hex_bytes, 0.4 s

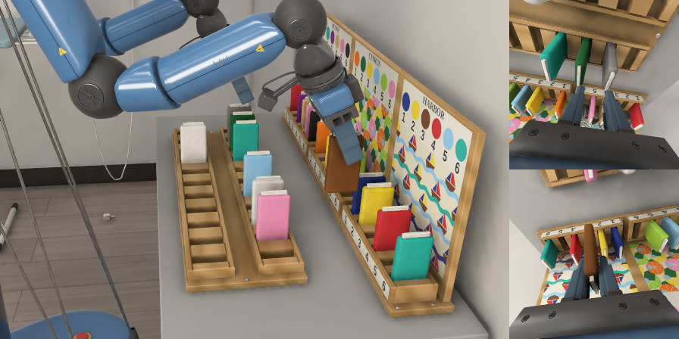R 160 380 851, 41 91 7, -17 0 99, 20. L -10 424 1240, 42 91 7, -16 0 99, 33. Base. Camera 1412, 1 44 90, 100 -3 0

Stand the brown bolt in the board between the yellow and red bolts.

633752B3A800800800FFF8176DF824800800800A74800800800
